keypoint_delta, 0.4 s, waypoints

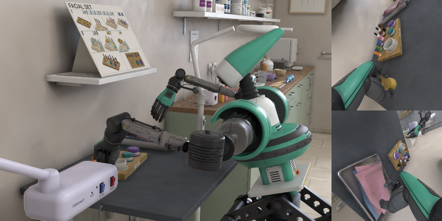R -14 436 2146, -37 89 27, -27 18 -95, 36, tips 15 21 124, 21 72 125, 4 73 125, -12 72 122, -27 75 109. L -189 496 1492, -18 98 -6, 29 0 -96, 20, tips 15 -21 124, 15 -68 125, 6 -44 67, -10 -41 59, -21 -41 53. Base. Camera 1343, 0 18 98, 100 -2 0

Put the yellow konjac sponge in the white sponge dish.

R500500500501500505499501496t500499500i500500500m500500500r500500500l500500500 L499482552499501514507500485t501495499i501506499m500500500r500500500l500500500 B500500500
